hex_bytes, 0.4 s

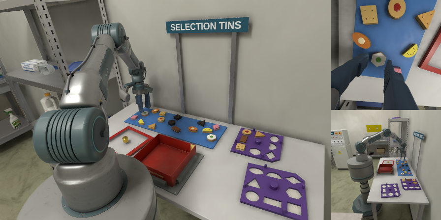R -204 559 1057, -5 100 -6, -61 -8 -79, 44. Base. Camera 611, -5 48 88, 99 11 0

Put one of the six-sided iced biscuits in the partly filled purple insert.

80B80886E7FD8057E3841800800800
